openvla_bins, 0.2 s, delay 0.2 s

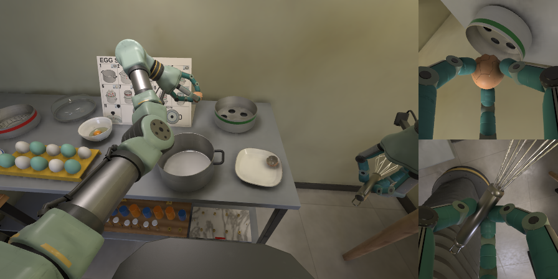R 366 98 400, 1 72 70, 63 54 -56, 9, tips 0 -23 147, 5 4 144, -8 4 144. L -55 -164 683, 71 33 62, -70 44 57, 31, tips 0 23 146, 21 -12 146, -21 -13 146. Base. Head 4 44. Camera 566, 0 -72 -70

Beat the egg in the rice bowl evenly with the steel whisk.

128 128 128 128 128 128 0 128 128 128 128 128 128 128 128 128 128 128 129 128 128 128 31 128 130 129 130 126 130 125 127 129 128 128 128 128 128
